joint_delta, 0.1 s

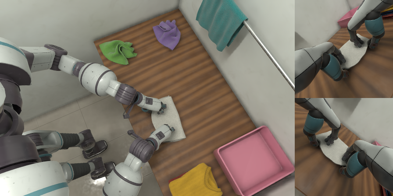R joints 5 27 -24 125 3 -65 27, 490 -130 26, 9 2 -100, 98 18 10, 31, tips 22 36 154, 30 87 154, 6 87 154. L joints 27 33 -51 119 8 -63 35, 511 6 26, 8 -5 -100, -89 44 -10, 34, tips 22 -33 153, 30 -87 155, 6 -87 154. Torso joints 534. Base. Camera 346 -262 1148, 14 30 -94, 90 -43 0

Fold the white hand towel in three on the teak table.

R501500500502501496500547t500476499i500525499m499524500 L502500500503505493499545t499523500i500475499m500476500 B500500500
